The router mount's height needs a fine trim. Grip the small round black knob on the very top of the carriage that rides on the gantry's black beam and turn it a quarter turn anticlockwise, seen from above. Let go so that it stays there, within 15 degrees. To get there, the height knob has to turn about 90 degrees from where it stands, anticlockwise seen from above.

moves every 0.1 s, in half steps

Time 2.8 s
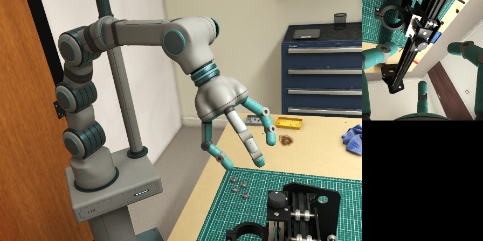C527 R521605405540585466582450472103t500438679i553531678m447530678e413558501

R512514484
R506508492497502497500
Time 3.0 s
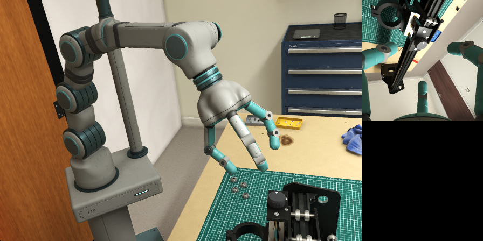C527 R522607403541584465581449471103t500438679i553531678m447530678e414558500

hold
R500498500
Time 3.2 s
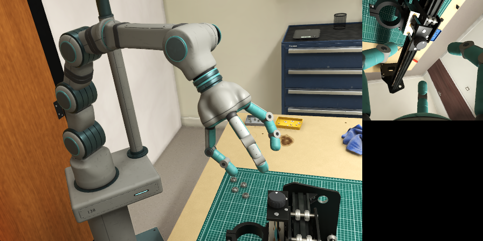C527 R522607403541584464580448471103t500438679i553531678m447530678e414558500

hold
Rt500501500i499499500m501500500
R502502499501500502500t500512500i490494500m510494500
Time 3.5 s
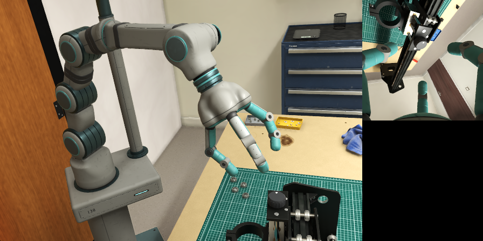C527 R522607403542584464580448471103t500438679i553531678m447531678e414558500

R506504498504500505500
R513508494505502509500t500512500i490494500m510494500
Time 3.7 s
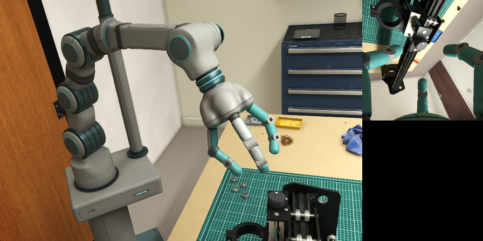C527 R523607403539585466582450470083t500449679i545526679m455526679e416559499

R518512490504504513500t500512500i490494500m510494500
R521520487507504517500t500512500i490494500m510494500
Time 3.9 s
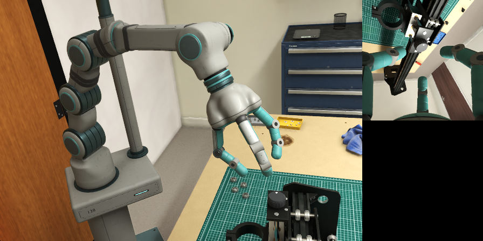C527 R525609402533588467584456468069t500457679i539522679m461522679e420561497

R523520485507504517500t500505500i491495500m509495500
R523522485508504519500t500504500i496498500m504498500
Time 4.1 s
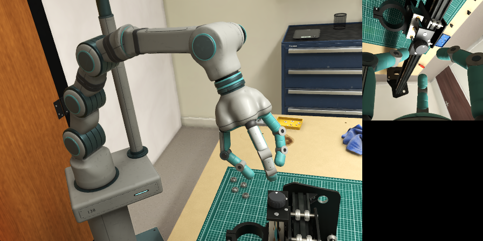C527 R527612400527591469586463465058t500461679i533519679m467519679e427565493

R521526485508504520500t500503499i498499499m502499499
R519528486508504520500t500509497i493496497m507496497
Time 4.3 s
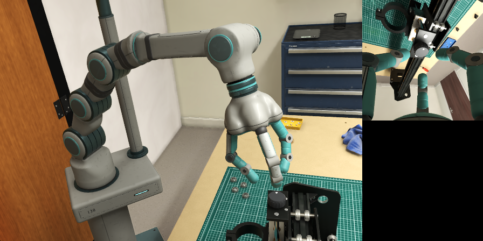C527 R529615399519594472588471463054t500463678i532519678m468519678e435570488

R515528487508504519500t500503499i497498499m503498499
R514528490506504519500t500504499i493496498m507496498
